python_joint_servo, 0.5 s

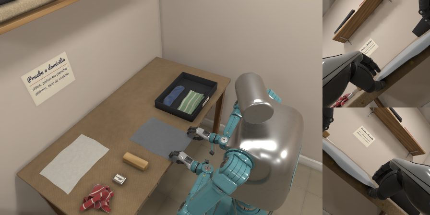R joints 44 35 -100 114 -57 -91 104, 446 -110 808, 76 0 -64, 64 0 76, 28, tips 15 25 124, 21 68 125, 4 68 125. L joints 35 33 -90 113 -62 -85 99, 446 98 807, 77 0 -64, -64 0 -77, 27, tips 15 -25 124, 21 -67 125, 4 -68 125. Torso joints 266. Base. Camera -9 818 2006, 43 -60 -68, -84 -54 -6
right.servo_j([0.767, 0.609, -1.747, 1.991, -0.997, -1.588, 1.811])
right.gripper.move(0.028)
right.move_thumb(0.015, 0.025, 0.124)
right.move_index(0.021, 0.068, 0.125)
right.move_middle(0.004, 0.068, 0.125)
left.servo_j([0.609, 0.580, -1.563, 1.971, -1.073, -1.479, 1.724])
left.gripper.move(0.027)
left.move_thumb(0.015, -0.025, 0.124)
left.move_index(0.021, -0.067, 0.125)
left.move_middle(0.004, -0.068, 0.125)
torso.move(0.266)
base.move(0.000, 0.000, 0.000)

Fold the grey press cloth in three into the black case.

right.servo_j([0.759, 0.612, -1.750, 2.005, -1.006, -1.599, 1.803])
right.gripper.move(0.016)
right.move_thumb(0.016, 0.032, 0.124)
right.move_index(0.021, 0.063, 0.125)
right.move_middle(0.004, 0.062, 0.125)
left.servo_j([0.619, 0.585, -1.587, 1.987, -1.073, -1.502, 1.723])
left.gripper.move(0.011)
left.move_thumb(0.015, -0.033, 0.124)
left.move_index(0.021, -0.058, 0.125)
left.move_middle(0.004, -0.058, 0.125)
